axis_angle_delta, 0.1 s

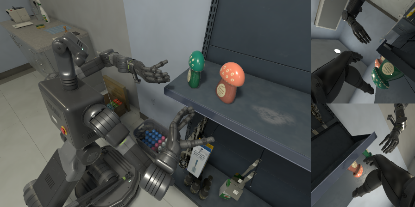R 244 -547 1094, 84 -48 25, 51 86 -4, 96, tips 15 -12 123, 21 106 124, 4 106 125, -13 107 122, -28 104 102. L 359 -314 1160, 62 -74 26, 75 66 8, 96, tips 15 13 123, 21 -106 124, 4 -106 126, -13 -107 122, -28 -103 103. Camera -73 -642 1501, 52 48 -70, 65 -76 -3

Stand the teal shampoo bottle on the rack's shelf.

done
